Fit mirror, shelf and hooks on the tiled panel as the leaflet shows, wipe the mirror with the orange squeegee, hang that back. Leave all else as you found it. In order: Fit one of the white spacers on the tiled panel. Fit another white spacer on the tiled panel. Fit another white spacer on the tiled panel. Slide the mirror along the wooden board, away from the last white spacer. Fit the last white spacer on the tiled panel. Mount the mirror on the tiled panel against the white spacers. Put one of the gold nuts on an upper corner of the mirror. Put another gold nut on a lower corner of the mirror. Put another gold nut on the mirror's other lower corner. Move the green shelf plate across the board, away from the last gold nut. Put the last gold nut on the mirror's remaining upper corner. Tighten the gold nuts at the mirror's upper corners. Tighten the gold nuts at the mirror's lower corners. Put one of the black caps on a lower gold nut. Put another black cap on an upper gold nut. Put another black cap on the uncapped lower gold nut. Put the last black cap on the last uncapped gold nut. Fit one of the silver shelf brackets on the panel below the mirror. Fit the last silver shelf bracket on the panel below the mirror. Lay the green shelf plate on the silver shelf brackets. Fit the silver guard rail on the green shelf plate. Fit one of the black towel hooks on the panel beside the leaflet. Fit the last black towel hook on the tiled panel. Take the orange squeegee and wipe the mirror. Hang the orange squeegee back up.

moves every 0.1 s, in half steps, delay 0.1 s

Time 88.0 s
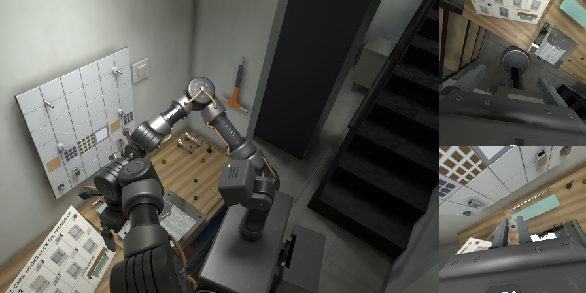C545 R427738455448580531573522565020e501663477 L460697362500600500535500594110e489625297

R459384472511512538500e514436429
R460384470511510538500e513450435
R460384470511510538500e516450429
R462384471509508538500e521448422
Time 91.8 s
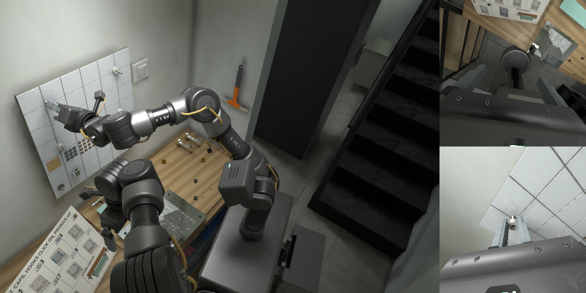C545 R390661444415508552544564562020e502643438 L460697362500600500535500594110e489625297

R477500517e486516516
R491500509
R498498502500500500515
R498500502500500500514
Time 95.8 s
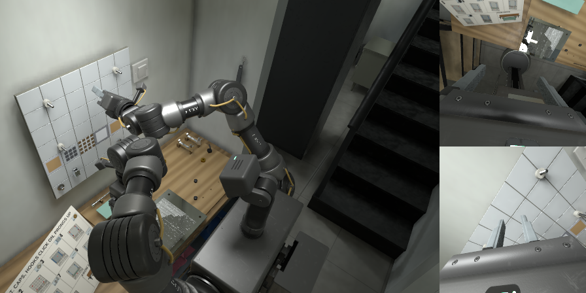C545 R420662467428508568556564552034e522640446 L462698381500600500553500585110e478625312

R543582508475502491500e523488511 L492578517500470500500e401542527
R549598511469504488511e522490519 L487592518500464500500e409546534
R555610510467504487500e518498529 L487602518500460500500e424544538
R557608510467506487511e515502538 L489602519500458500500e440540542
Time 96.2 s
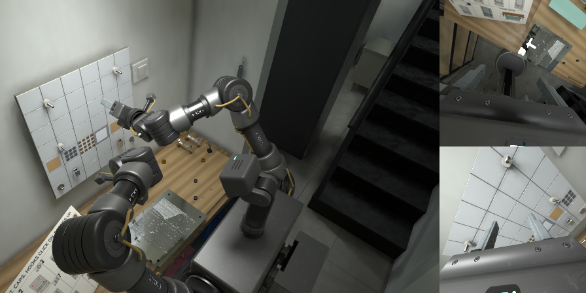C545 R429679468429525566561569539063e526638448 L460714385500600500533500594110e461632317

R559608508468506485500e514500528 L491600519500460500500e445540547
R559606508468506485512e514502528 L491600519502460500500e449544550
R560608506468506485500e509510540 L489600519502460500500
R558608506468508485511e503518551 L489600519500460500500
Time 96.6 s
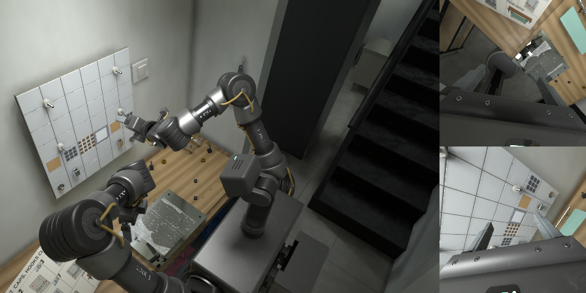C545 R441701470435545561568570521087e529638454 L458735388500600500504500600110e449640327

R558608506468508483500e499524552 L489600521500460500500
R557608508468510483511e499528554 L489602521502460500500
R559606508470510484500 L489602519502460500500
R560604506472510484500 L490600517500460500500
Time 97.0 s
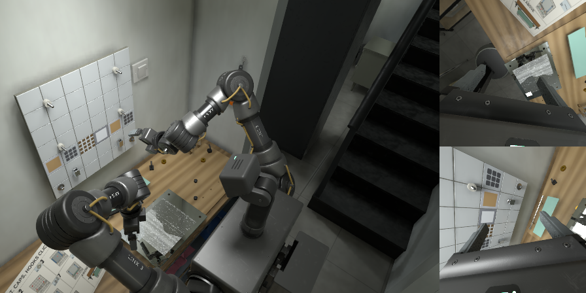C545 R453724471444564553576565501109e529643465 L456756393500600500476500597110e440652339

R560604502470510484500 L488600516500460500500
R560604504470512484500e498544556 L487600518502460500500
R560606506472512482500e497548554 L489600521502460502500
R560604504472512482500e496554556 L489600521500460502500
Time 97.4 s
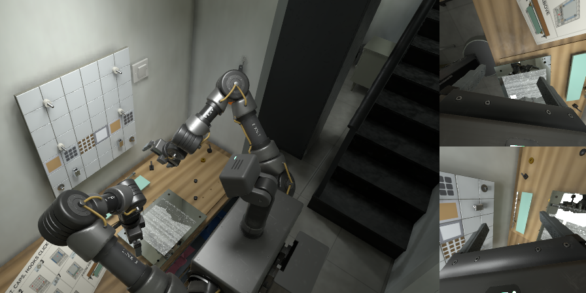C545 R465745472456579542582555483109e529651477 L453777396501600500449500586110e433667350

R562604504472514482500e500560561 L489602519500460500500
R560602504472514482500e503576569 L489598519502460500500
R560604502474514482500e506590574 L492586515502466500500
R560602502474514480500 L492568513500472500500e484576514
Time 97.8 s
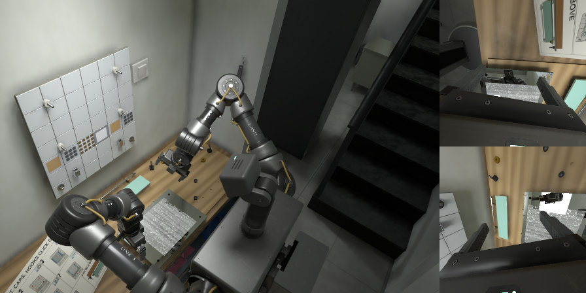C545 R478767473470591529585539466109e528664489 L451797400500600500427500568110e429684359

R562602504474514480500 L495548509500480500500e485560504
R560600504476514481500e522598562 L497528504502488500500e492536503
R562602502476514481500e526606558 L498512502e498514502
R562598502477514479500 Le502502502
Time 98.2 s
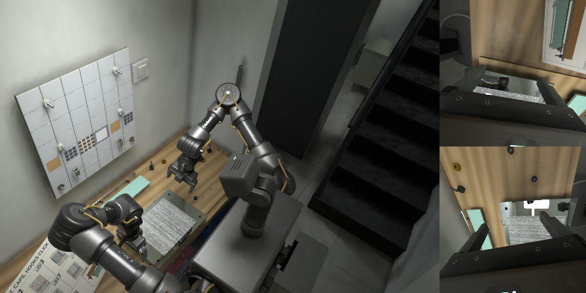C545 R490788474485598514585520452109e531683502 L450806402500600500419500558110e426696362

R554586503480514481500
R544568502484512486500e528574530
R530546500489508490500e523562521 L500500498
R518528500495504493500
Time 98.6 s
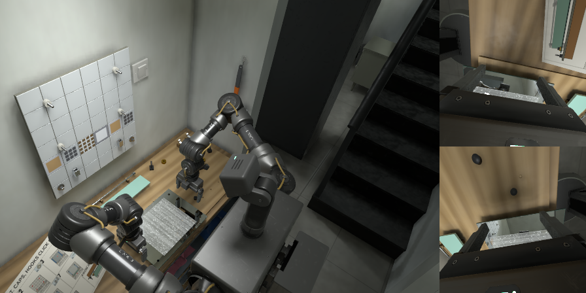C545 R500804474498600502582503443109e536700510 L450806402500600501419500558110e426696362

R508512501
hold
hold
hold
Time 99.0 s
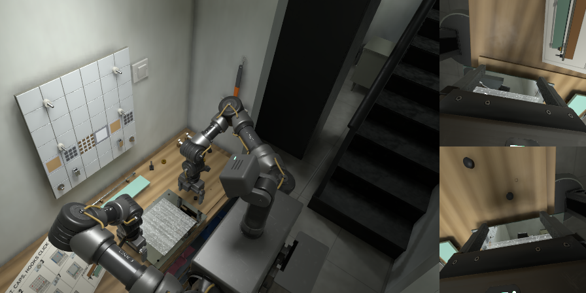C545 R502807474500600500581500442109e538705511 L450807402500600501419500558110e426696362

hold
R500500500498500500500
hold
hold
R498524498502502500500 L501524504498500502500
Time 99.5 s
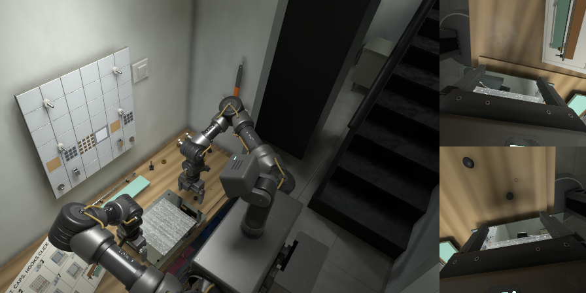C545 R502807474500600500581500442109e538705511 L450807402500600501419500558110e426696362

R497548494 L503548508498502502500e498554516
R497552494500502500500 L503552508e493566507
R495540495 L503540508e494550501
R499522496 L503522505
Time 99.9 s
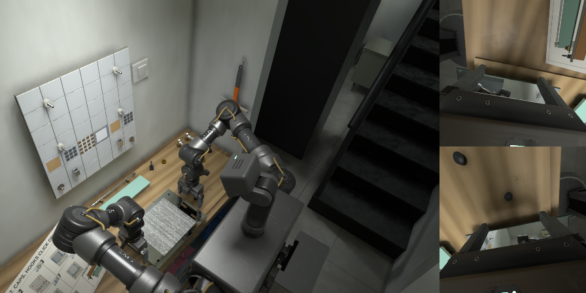C545 R501814474500600500581500441109e535710511 L451814403500600499419500559110e426705364

hold
hold
hold
hold
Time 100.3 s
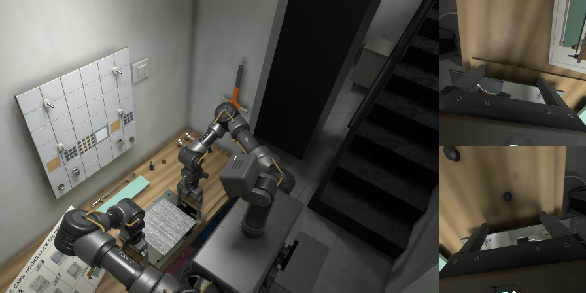C545 R501817473500600500581500441109e535712510 L451816404500600500419500559110e426708364

R496500497 L500500502
R495498493 L505500505
R493498489 L509500509
R490498484 L512500514
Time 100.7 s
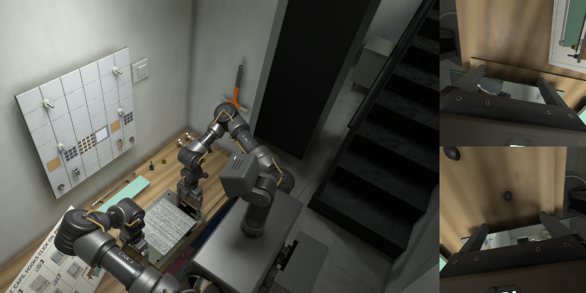C545 R501817473500600500581500441109e534712510 L451817404499600499419500559110e426708365

R488500484
L514500516
hold
hold
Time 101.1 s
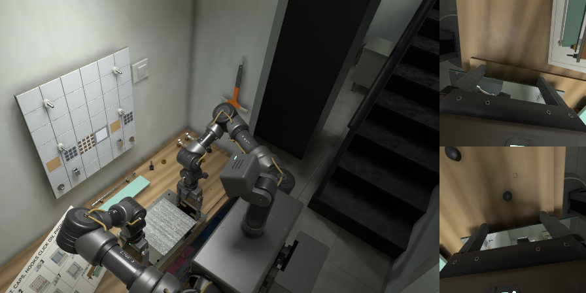C545 R501817473501600502581500441109e533712509 L451816404498600498419500559110e427708366

R488494482 L514494516
R486484482 L514484518
R486466482 L516466518
R484446482 L516446518
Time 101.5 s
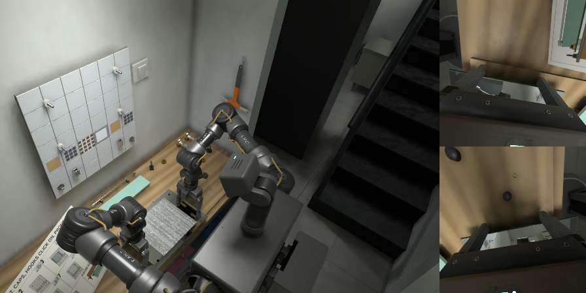C545 R501816473502600502581500441109e532712509 L451816404498600497419500559110e427707366

R487430480 L518430519
R484414482 L515414520
R471406488499500510500 L502406527510500501500
R452406499507500521500 L483408538518500513500
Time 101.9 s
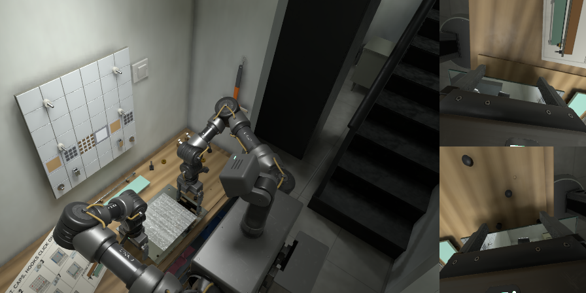C545 R501804473502600502581500441109e534703509 L451804404498600497419500559110e427698364

R436414507514500530500 L467414546525500522500
R425422514515498536500 L459418551529500526500
R421424517517498539500 L454422552531500526500
R421424517517498539500 L452424554530502528500
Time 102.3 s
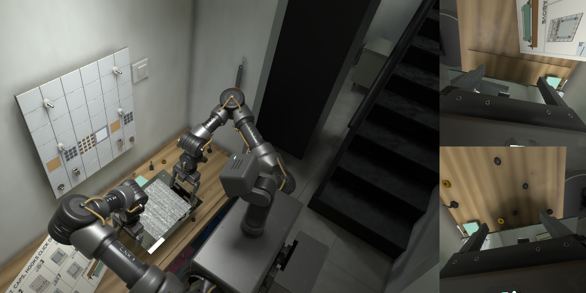C545 R492788478487598514579519442109e537692508 L442787409482598507421481558110e429685360

R419420517519498539500 L450422554530502528500
R419418517519496537500 L452422552530502528500
R419416517519496537500 L452422552530502528500
R421418517519496539500 L450422554530504530500
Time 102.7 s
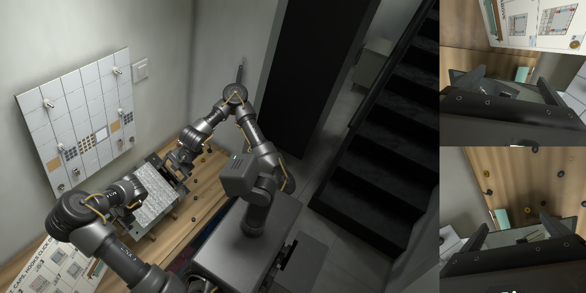C545 R479774485465589529572545448109e537685507 L429773416461589523428455552110e431676357

R423420516519496539500 L454420552528504530500
R427418514519496537500 L457420551528504530500
R430418511519496537500 L459418549528506530500
R435412505521496537500 L463416545528506530500
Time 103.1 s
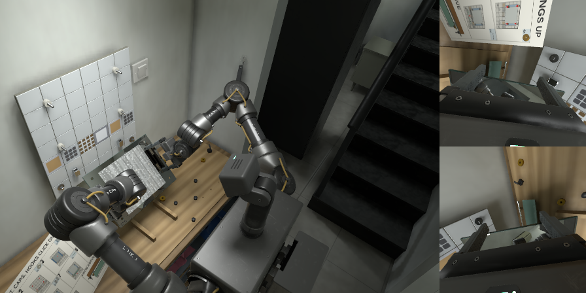C545 R465759493447573542560568457109e537681505 L416759423442573536440432543110e433671356

R439408502519494535500 L468412540526506528500
R444404496518494533500 L475408537525506526500
R450400493516494530500 L482400532523506525500
R457394490516494528500 L486400528523506523500
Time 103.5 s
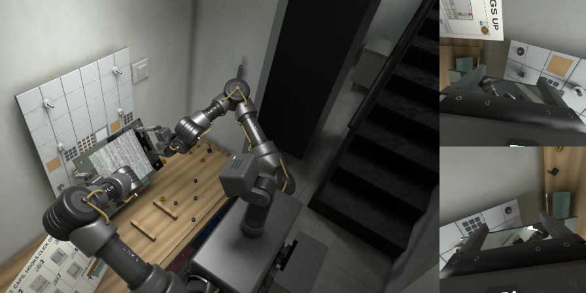C545 R455743498433554552544584469109e537678503 L406742428429553546457416531110e434667353

R462390485517494526500 L489396525521508523500
R464390483515494526500 L491392523519508523500
R464390481515492526500 L493392519519508523500
R468390482517492526500 L495394520519508523500
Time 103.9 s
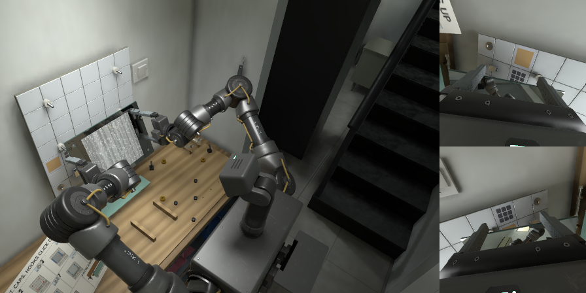C545 R449723500426535557529594480109e538673501 L399723430422535551471406520110e436661348

R472392482517494526500 L501394520519506523500
R470390480517494526500 L499392520519506525500
R470396480515494524500 L497398520517508523500
R475410476513494522500 L500410518515508520500
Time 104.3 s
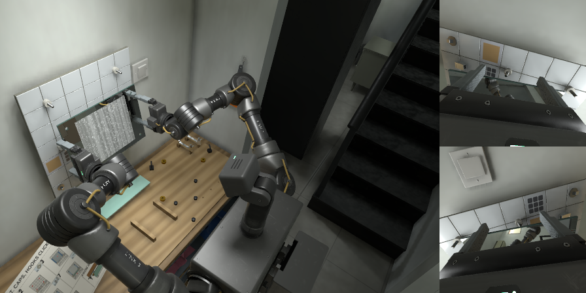C545 R444703501421516560513599491109e539668499 L395703431417516554487401509110e438656343

R479426475512494518500 L508428515512506516500
R481444477508492513500 L512446516509506511500
R485462478505492509500 L516462518505508509500
R491478477503494506500 L518478519503508505500
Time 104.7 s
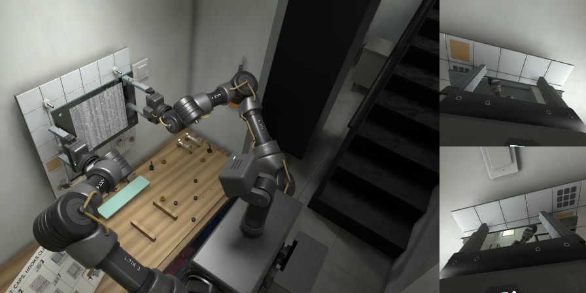C545 R441689501420503560503600498109e541667499 L392689431416503555497400502110e438654339

hold
hold
R491492475
hold
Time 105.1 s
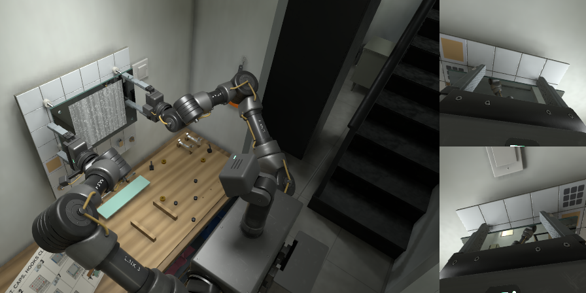C545 R441687501420501561501600499109e540666499 L391687431416501555499400501110e438654339

hold
hold
hold
hold
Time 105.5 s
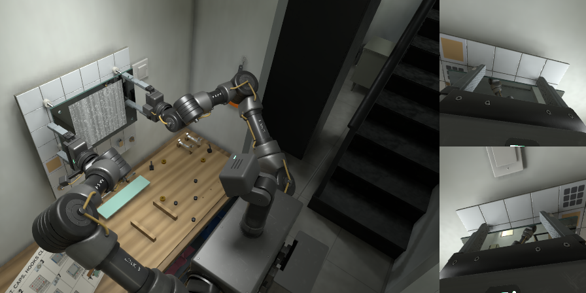C545 R441687501420501561501600499109e540666499 L391687431416501555499400500110e438654339

R491492477 L518494517
R487492480 L515494520
R482492483 L513492524500506502500
R477496489499492504500 L508492527
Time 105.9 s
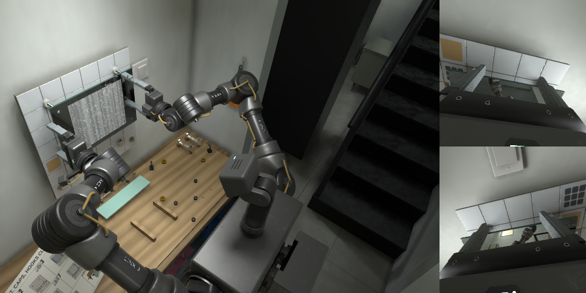C545 R440686501420501561501600499109e540667499 L391687432416501555499400500110e438654339

R475496491 L504492531
R475494491 L504494531
R476492487 L506494529
R480492483 L509494525
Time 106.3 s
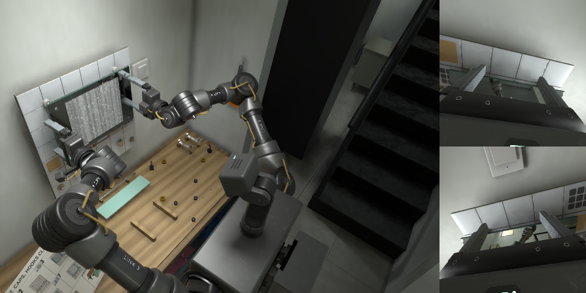C545 R436687504420501560500600499109e541669501 L388686435416501555500400501110e437655339

R483492479 L511494524
R483492479 L513494522
R485492480 L515494522
R485492480 L515494524
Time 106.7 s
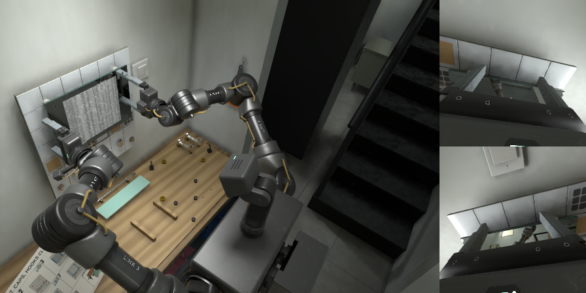C545 R434687506420501560500600499109e541670501 L386686436416500555500400501110e437656340

L513494524
R487494478
hold
L513492522498506500500
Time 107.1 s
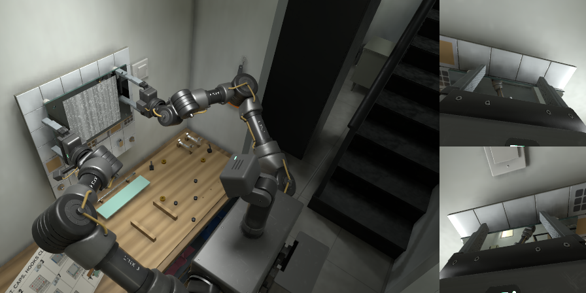C545 R434686506420500560500600500109e541671502 L386686436416500555500400500110e437656340

hold
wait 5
R496494473 L518492519
R505494466 L529492512
R509494463 L535492507
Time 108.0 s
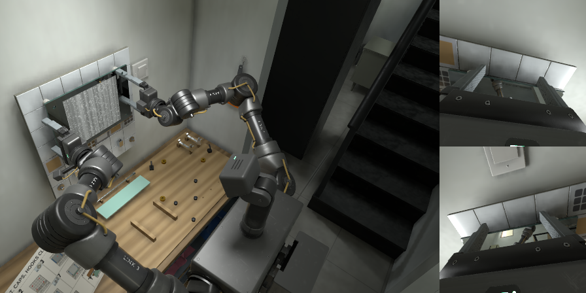C545 R434687506420500560500600500109e541671502 L386686436416500555500400500110e437656340

R507492465 L536494505
R502490468 L531492508
R496492471
hold
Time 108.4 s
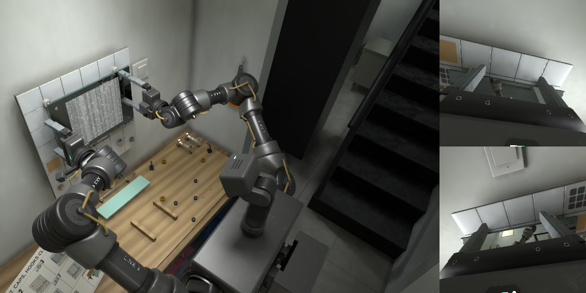C545 R437687504420501560500600499109e541670501 L388686434416500554500400501110e437655340

hold
hold
hold
L522494515
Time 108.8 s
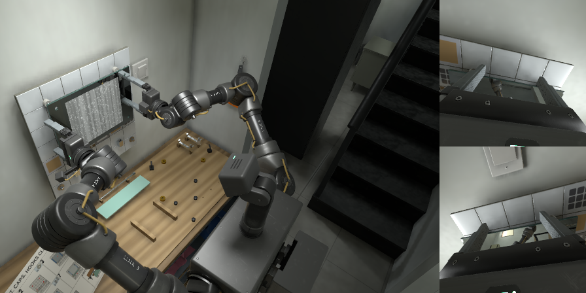C545 R437687504420501560500600499109e541670501 L388686434416501554500400501110e437655340

R489492476 L518496519
R485496480 L513500524
R482496483 L511500526
R482494481 L511498524
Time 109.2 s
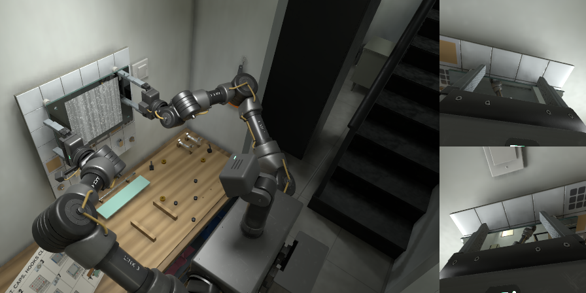C545 R436687504420501560500600499109e541671501 L387687435416501554500400501110e437655340

R483492479 L513494522
R483492479 L513494522
R482492481 L513494522
R484496482 L515498524
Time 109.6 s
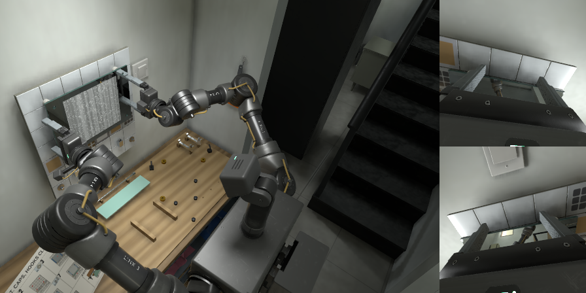C545 R434687506420500560500600499109e541671502 L385686436416500554500400501110e436656340

hold
hold
L522494517
hold
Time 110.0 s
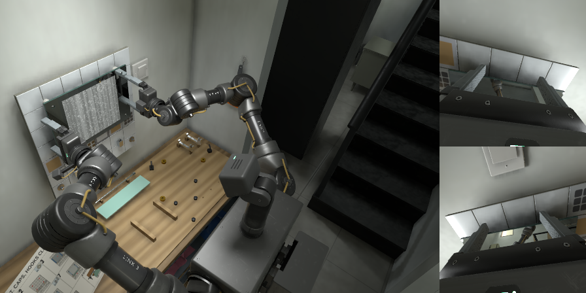C545 R434687506420501560500600499109e541672502 L385687436416501554500400501110e436657341

hold
R485494478 L515494522
R476494487 L504494529
R469496490 L499498534
R471498490 L502500533
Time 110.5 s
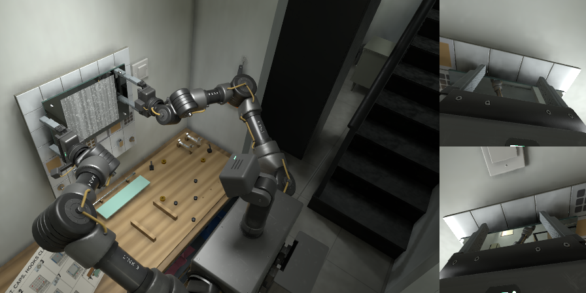C545 R432687508420501560500600499109e541672502 L383686438416501554500400501110e436657341

R478500485 L508502527
R483502479 L515502524
hold
hold
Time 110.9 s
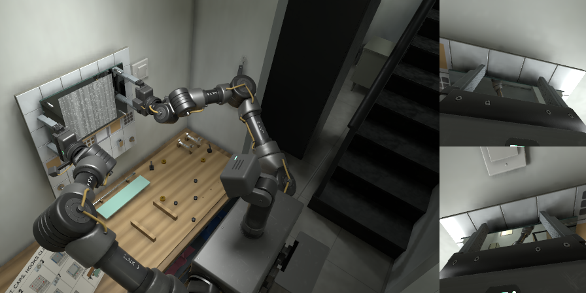C545 R430687509420500560500600500109e540673502 L381687439416500554500400500110e435659342

R498504498 L504502503
R510504516 L492502485
R513504520 L489500480
L492498487
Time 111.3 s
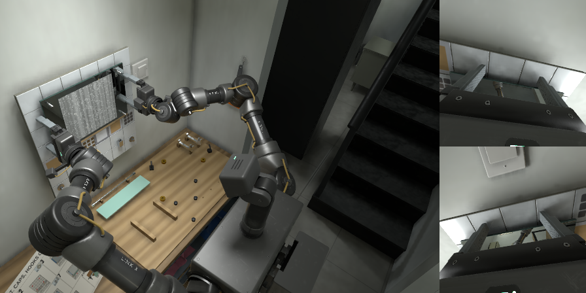C545 R431688511419500558500600499109e543674504 L380687437417500556500400501110e435658340

hold
hold
hold
R524500485 L522500485
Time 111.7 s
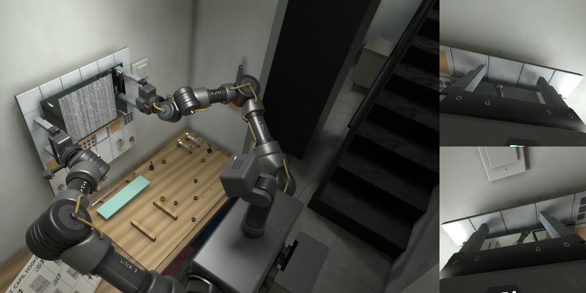C545 R431688511418500558499600499109e545674505 L379687437418500557500400501110e434658337

R548502470500500500496e518488500 L545500468
R572514463501500494500e522482499 L563508450501500496500
R579530470500500484489e522482499 L569520439499500490500
R569556495500500472500e529494508 L557542441499500478500
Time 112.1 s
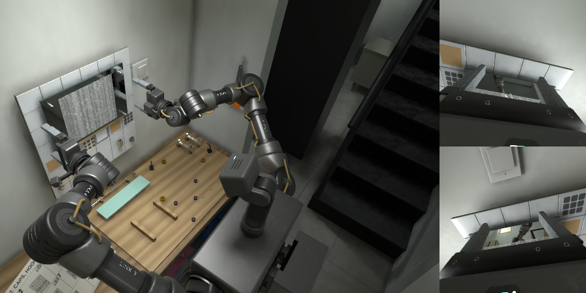C545 R442690506418502557502600500099e548673505 L389689429418502557498400501110e435656334

R556580522501498464490e538508515 L542562447498500467500
R547594539499498460500 L531574452497500461500
R547594539500496458490 L529578449497498461500e496500467
R550592535500494458500 L532576446497498461500e496500467
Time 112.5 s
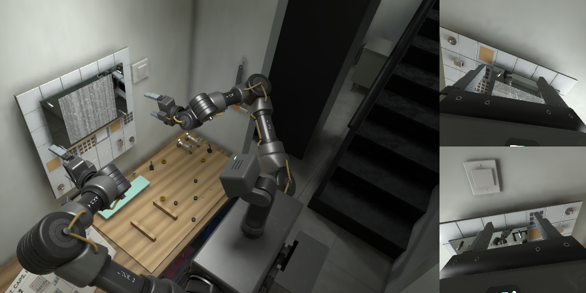C545 R453706510420522556527596500078e555674508 L397701419421521558476403502110e434655328

R550588531499492460490 L534574444497496461500
R552590531499490460500 L534576444496496459500
R550590533499490460490 L531576448495494461500
R550592535499488462500 L531576450495494461500
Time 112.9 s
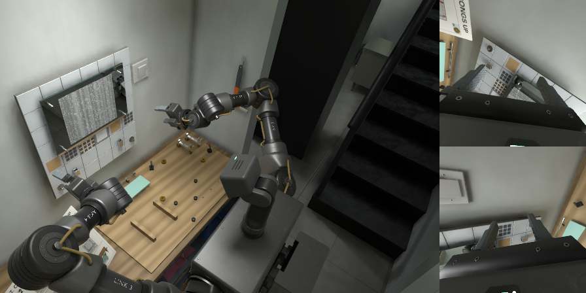C545 R464724516427544552553585503058e565681513 L404717407428543555451413503110e433656321

R550590535497488461490e539530513 L533576448493494463500
R552588533497486461500e535526511 L536574446493492463500
R552586531497484461497e531528510 L536574444493490463500
R552588529495484463500e527530510 L536572446493490463500
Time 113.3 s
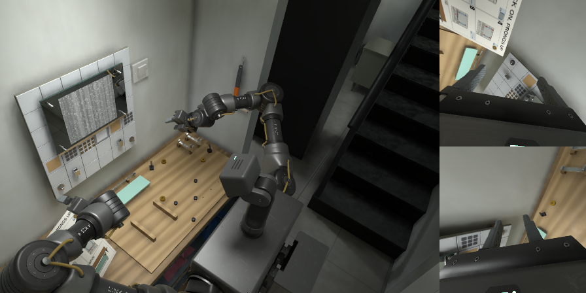C545 R474743523437564544574567508041e573688516 L411732396440562550430429503110e430660314

R552590533495484463500e521526507 L534574446491490462500
R552588533495482465500 L534574446491488464500
R552586531493480465500 L536574444491488464500e488524472
R554586530491480464500 L536572444491488464500
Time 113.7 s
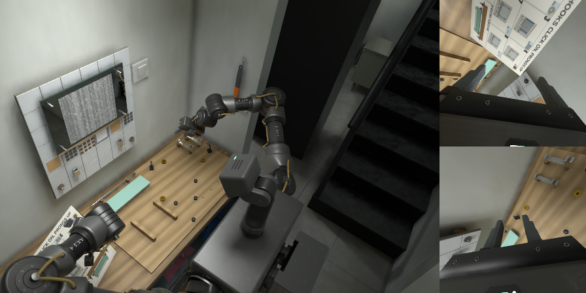C545 R485761530451580535587547516041e577694518 L418747385454579541414449500110e427665308

R554584532493480465500 L536568446488488466500
R554586532490480466500 L528556455490488472500
R552586531490478468500 L520538470493492481500
R552584531488478468500 L510520485
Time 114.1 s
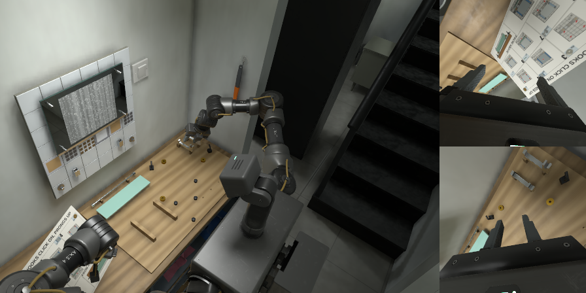C545 R496779536467592523593526527041e577699519 L424760375469589533405469495110e424671303

R554584530488476468500e466516501 L505506495
R554582530486476470500
R554582530486476472500e460534501
R547572527487480474500e460540501
